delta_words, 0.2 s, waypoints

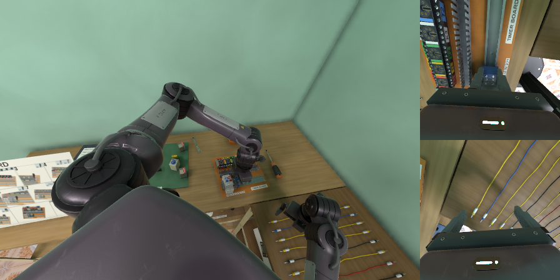R 332 654 126, 0 100 0, 73 0 -68, 110. L 143 654 321, 0 100 0, 21 0 -98, 29. Base. Head 43 48. Camera 714, 0 75 67, 100 0 0

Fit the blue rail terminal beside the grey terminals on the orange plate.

R right 0 L down 6 near 1 tipaway 0 close 29 B500500500
